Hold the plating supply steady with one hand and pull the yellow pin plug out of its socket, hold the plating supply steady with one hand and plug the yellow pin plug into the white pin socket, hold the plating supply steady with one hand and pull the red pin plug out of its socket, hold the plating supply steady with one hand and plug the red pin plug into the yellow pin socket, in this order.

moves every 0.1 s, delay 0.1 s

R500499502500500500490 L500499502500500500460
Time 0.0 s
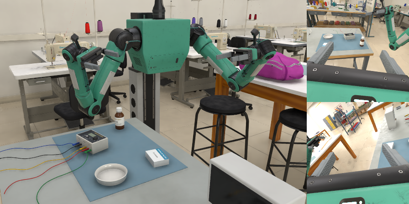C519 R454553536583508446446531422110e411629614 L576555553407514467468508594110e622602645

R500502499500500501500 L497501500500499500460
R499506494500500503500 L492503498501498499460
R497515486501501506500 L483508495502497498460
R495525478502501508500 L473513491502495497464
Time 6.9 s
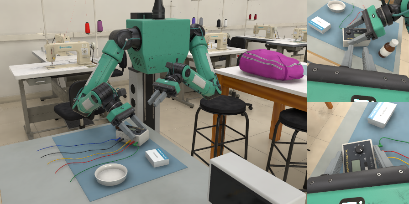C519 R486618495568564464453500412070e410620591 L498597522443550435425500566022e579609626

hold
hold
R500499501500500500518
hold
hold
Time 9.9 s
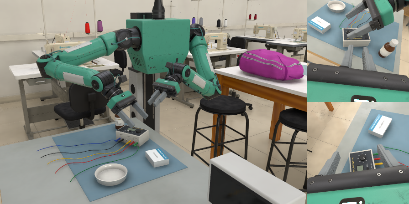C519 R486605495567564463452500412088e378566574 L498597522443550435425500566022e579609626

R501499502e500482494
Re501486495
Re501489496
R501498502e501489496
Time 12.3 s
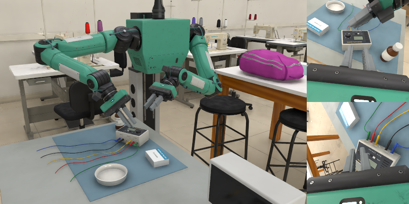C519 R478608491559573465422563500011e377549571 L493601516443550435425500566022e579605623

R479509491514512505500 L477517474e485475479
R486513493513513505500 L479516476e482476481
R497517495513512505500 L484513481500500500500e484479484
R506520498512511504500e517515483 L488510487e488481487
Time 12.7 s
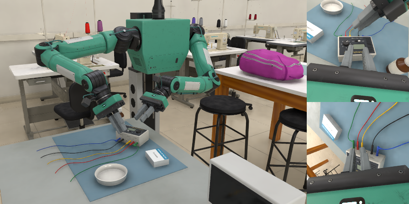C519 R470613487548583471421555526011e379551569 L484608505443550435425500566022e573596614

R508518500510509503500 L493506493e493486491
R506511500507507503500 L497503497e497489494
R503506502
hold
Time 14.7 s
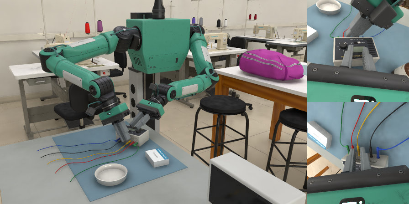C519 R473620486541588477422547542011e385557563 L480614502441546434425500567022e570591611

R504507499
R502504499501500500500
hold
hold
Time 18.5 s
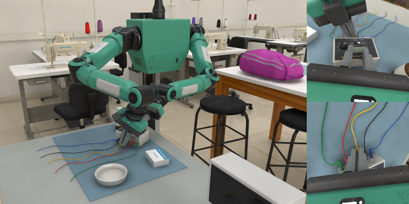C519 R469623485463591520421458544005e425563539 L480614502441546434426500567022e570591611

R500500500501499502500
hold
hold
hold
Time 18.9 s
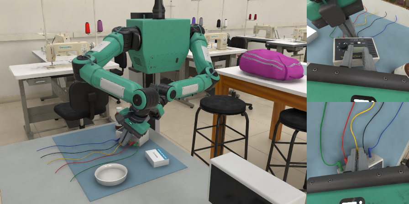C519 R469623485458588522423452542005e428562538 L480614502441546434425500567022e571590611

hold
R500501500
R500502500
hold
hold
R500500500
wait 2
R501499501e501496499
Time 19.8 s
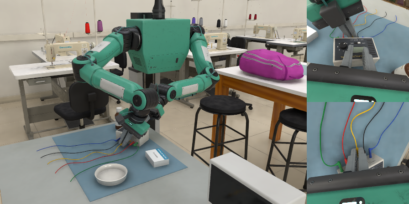C519 R469623485458588522423452542005e428562538 L480614502441546434425500567022e571590611

R502499503e501493498
R502499504e500495499
R502500504e500496499
R503500505
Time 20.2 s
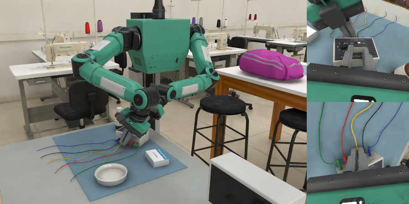C519 R469623486458588522423453543005e427560538 L480614502441546434425500567022e571590611

R503500506
R504500507
R504500507e501496499
R505500508e502493498
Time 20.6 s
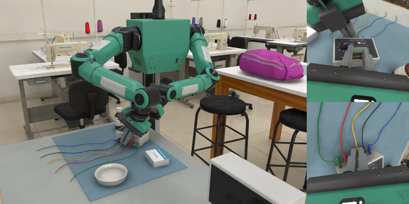C519 R470623488458588522423453543005e426559538 L480614502441546434425500567022e571590611

R504500507e501495499
R500500500500500500500e501500500
R500500500501500500500e504503499
hold
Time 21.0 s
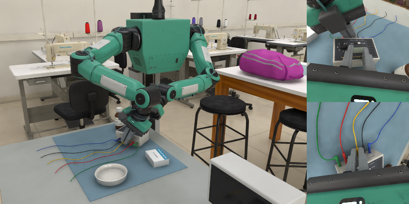C519 R470623488458588521423453543005e426557538 L480614502441546434425500567022e571590611

R501500500501500500500
hold
hold
R501500501500500500510
R501500501501500499506
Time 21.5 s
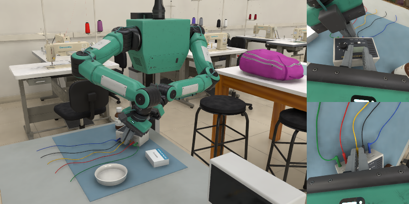C519 R470623488458588522423452543005e427557538 L480614502441546434425500567022e571590611

hold
hold
R500500499
R501498499
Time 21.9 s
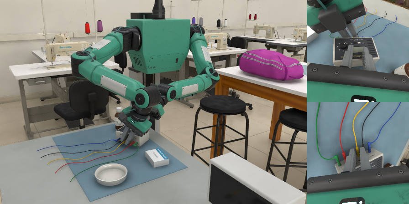C519 R470623489458588522423453542011e427557538 L480614502441546434425500567022e571590611

R503494498
R504493498498500496500
R503494497495500492500
R501496498493500488500
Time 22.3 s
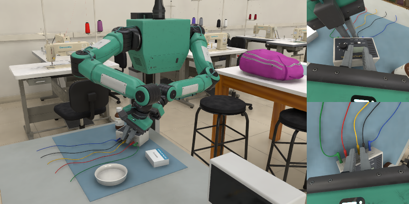C519 R472621488462590521421456543011e426557538 L480614502441546434425500567022e571590611

R502498498492500485500
R502498498491501484500
R502498498491501484500
R502498498491500484500
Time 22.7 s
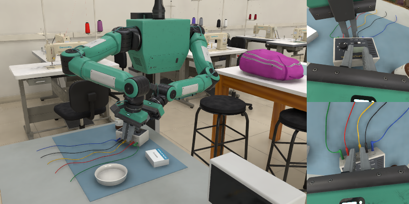C519 R473620487482598509415480548011e415556542 L480614502441546434425500567022e571590611

R503499498492500484500
R503500497492500484500
R504501497491500484500
R504502497491500484500
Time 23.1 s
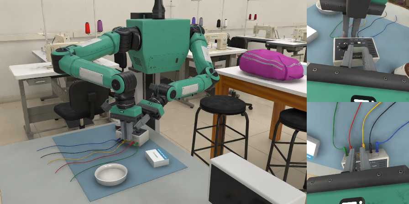C519 R474619486505600497413506548011e404555548 L480614502441546434425500567022e571590611

R504502497491500483500
R503502497491500483500
R503502498491500484500
R503501498492500486500
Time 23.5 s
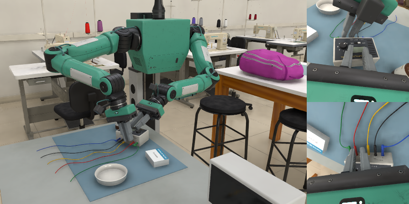C519 R475620485528595484417533546011e394555555 L480614502441546434425500567022e571590611

R503501499494500489500
R502500499497500493500
R501500499499500497500
hold
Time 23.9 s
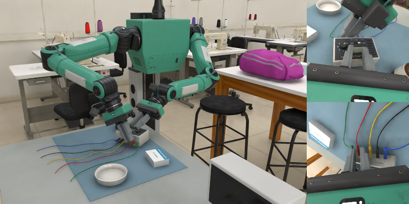C519 R476620485541588477423547543011e388554559 L480614502441546434425500567022e571590611

hold
R502504499
R503507499
R504509499
R503507499
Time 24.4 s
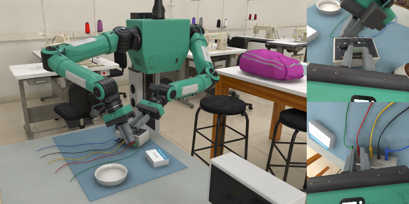C519 R477622484541588477423547543011e389555559 L480614502441546434425500567022e571590611

R502504499
hold
hold
hold
R500500500500500500489
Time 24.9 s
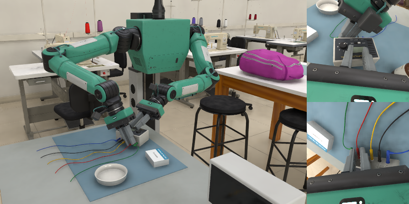C519 R478624484541588477423547543011e390556558 L480614502441546434425500567022e571590611

hold
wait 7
R501499499
hold
hold
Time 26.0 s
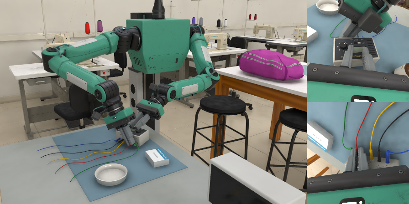C519 R478624484541589477422546543005e390556558 L480614502441546434425500567022e571590611

R500499497
R499499495
R497499492
R496499490
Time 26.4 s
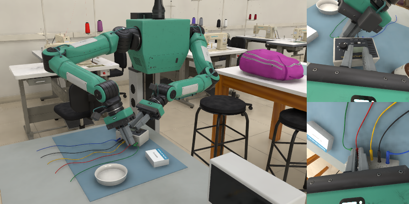C519 R478624484541589478422546542005e390556558 L480614502441546434425500567022e571590611

R495499490500500502500
R496501494503500504500
R496502497505500509500
R497502500508500514500
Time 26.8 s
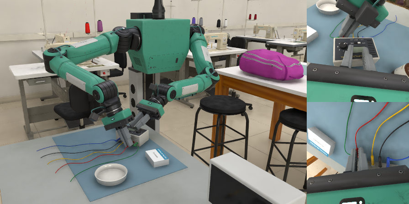C519 R476623480538590479421544543005e392557557 L480614502441546434425500567022e571590611

R498502502509500517500 L504520500
R497502502510500518500
R497502502510500518500
R497501502510500518500e530499481
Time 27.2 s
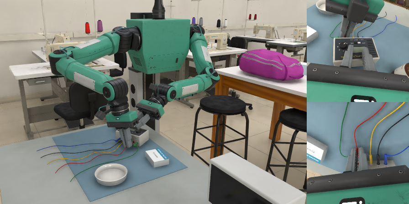C519 R474624481514599492413516547005e400558550 L480614502441546434425500567022e571590611

R497500502509500518500
R497499502509500518500
R497500502510500517500
R498500502510500517500
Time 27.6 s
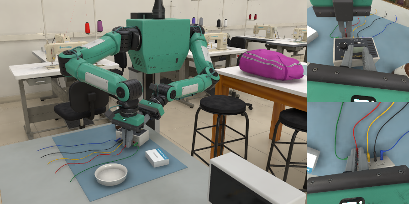C519 R473624482489599506413487548005e412557543 L480614502441546434425500567022e571590611

R498499502510500517500
R498499503509500517500
R498499502507500515500
R499500501506500511500
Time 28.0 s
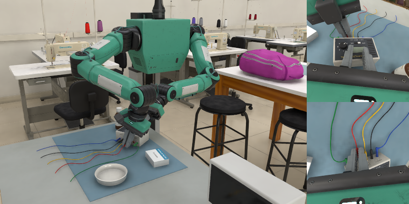C519 R472624483468593518419463545005e426557538 L480614502441546434425500567022e571590611

R499500500504500506500
hold
hold
hold
hold
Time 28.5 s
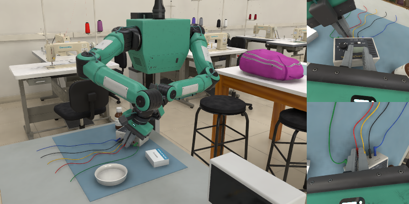C519 R472623483459588523423453543005e432558536 L480614502441546434425500567022e571590611

hold
R500501501
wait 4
R501501502
R501501503
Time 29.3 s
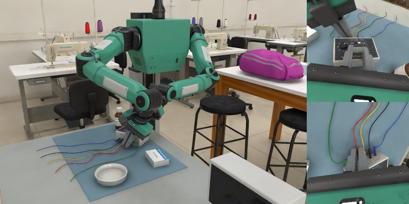C519 R472624483459588523423453543005e432558536 L480614502441546434425500567022e571590611

R502500504
R503500505
R503500505
R503501506
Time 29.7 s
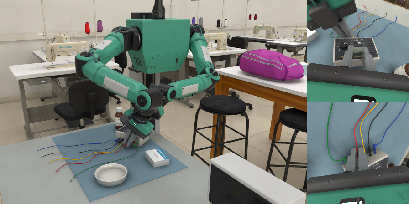C519 R473623485459588523423453543005e431558537 L480614502441546434425500567022e571590611

R503501507
R504501508
R504501509501500500500
R504501508
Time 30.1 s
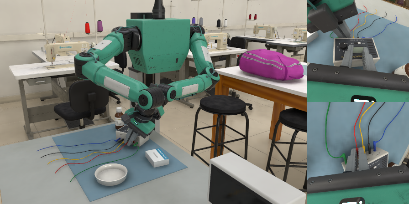C519 R474623486458588522423453543005e430558537 L480614502441546434425500567022e571590611

R500500500501500500500
hold
L504520501
hold
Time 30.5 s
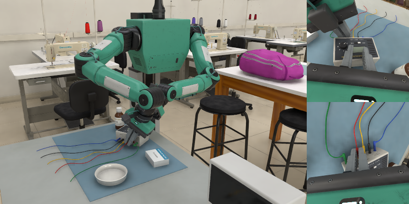C519 R474623486458588522423453543005e430558537 L480614502441546434425500567022e571590611

R500500501
hold
R500501501501500500510
R500501501501500500506
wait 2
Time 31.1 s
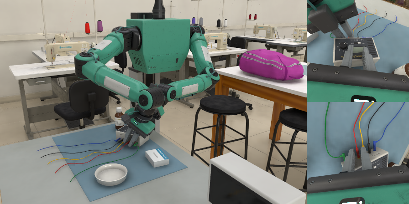C519 R474624487458588522423453543011e430558537 L480614502441546434425500567022e571590611

R501499499
R502496499 L504518501
R504492498499500498500 L504514501
R505488497497500494500 L504502501
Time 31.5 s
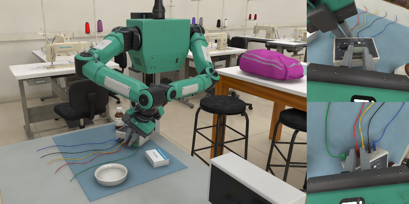C519 R474623486458588522423453543011e431558537 L480614502441546434425500567022e571590611

R506485497494500489500 L506488504
R506484497492500486500 L512475513
R506482499491500485500 L518467523
R506484500493500488500 L521473524
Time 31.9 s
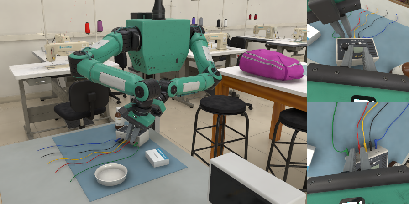C519 R476618484471594516417467546011e424556538 L483609503443550435425500566022e575589610

R504489500495500491500 L516482519
R502496499 L509492510
hold
hold
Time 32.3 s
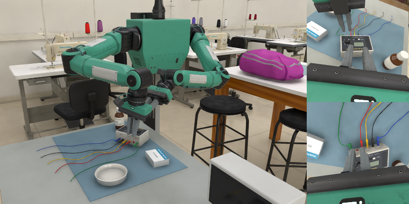C519 R478613484484598508414482547011e417554541 L489601511443550435425500566022e585589613

hold
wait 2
R500498502
R500498503
hold
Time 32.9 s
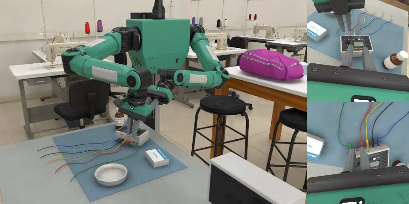C519 R478614484484598509414482547011e417554541 L489601511443550435425500566022e585589613

hold
hold
R500497502498498499540 L503498506500500500538
R500494503496495498540 L507496510
R500490504494490497540 L513492518
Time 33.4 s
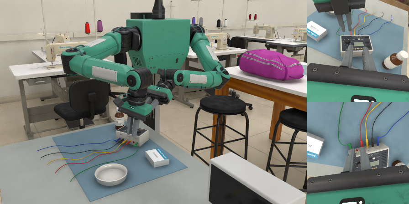C519 R478613484484598508413483547021e416554541 L490601511443550435425500566029e585589613

R500487505492486496540 L517488524
R500487505491485495527 L520487526
R500488505490484495500 L520488525
R499491505490484496500 L515491520
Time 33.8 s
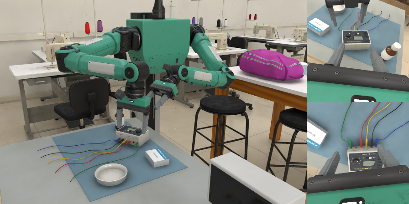C519 R478609485490599495405492532088e409552544 L496597520443550435425500566060e594591617

R499494505490484496500 L509494513
R500496505491483495500 L504497507
R500497505491483495500
R501498505490484495500
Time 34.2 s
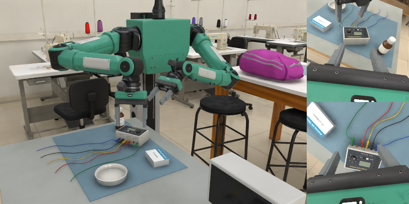C519 R478606487500598480400501508088e400551549 L501595525443550435425500566060e600592620

R501498506490484495500
R501497506490483495500
R501497506490483495500
R501497506490484495500
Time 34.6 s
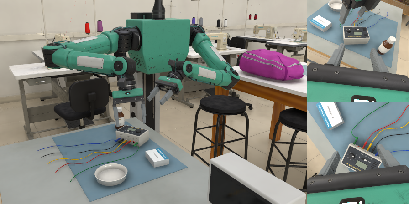C519 R478606489513594468402508483088e392550555 L501595525443550435425500566060e600592620

R501498506491484495500
R501498506491483495500
R502497507490483495500
R501498508490484495500
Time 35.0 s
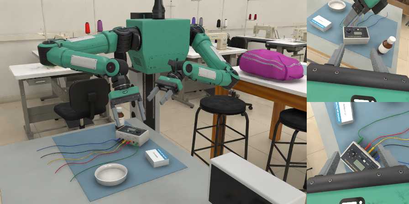C519 R478605491527588461408511461088e385549562 L501595525443550435425500566060e600592620

R501500508491484495500
R501502507491483495500
R502502507490483495500
R502503508490484495500
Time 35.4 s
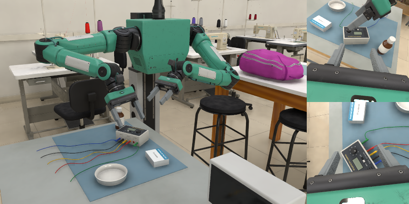C519 R479606494545579458423509436088e379547568 L501595525443550435425500566060e600592620

R502503508491484495500
R501503508491484495500
R501502508491485496500
R501502507493488497500
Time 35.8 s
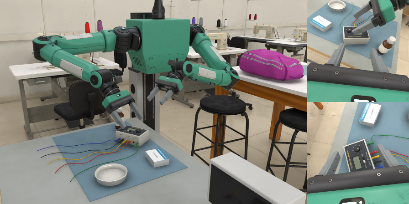C519 R479607496560569460441504419088e375545573 L501595525443550435425500566060e600592620

R501500505496492497500
R501500503498496499500
R501499502499499500500
hold
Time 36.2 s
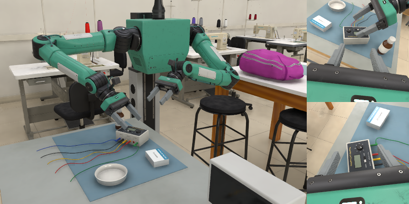C519 R479608498567564463451501413088e374544574 L501595525443550435425500566060e600592620

hold
R503504500
R506510498
R510517496
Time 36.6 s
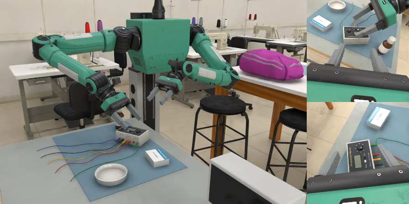C519 R479609498567564463452500412088e374545574 L501595525443550435425500566060e600592620

R512520496
R510518497
R507513498
R504506499
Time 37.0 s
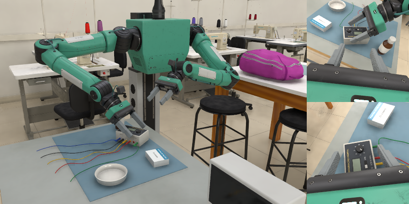C519 R484617496567564463452500412088e378549569 L501595525443550435425500566060e600592620

hold
hold
hold
hold
R501499502500500500460
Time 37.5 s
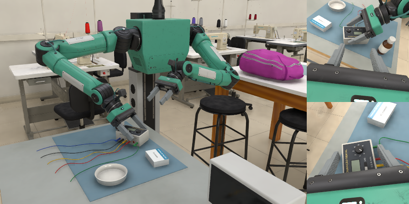C519 R484619495567564463452500412088e379550568 L501595525443550435425500566060e600592620

R501499502500500500460
R501499502500500500460
R500498501500501500490
R500498501500501500490
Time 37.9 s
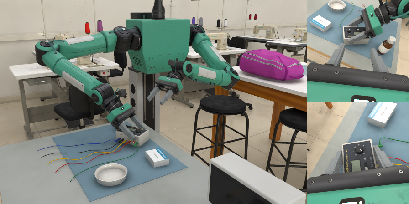C519 R485619495567564463452500412070e379550568 L501595525443550435425500566060e600592620

R500498501500500500490
hold
hold
hold
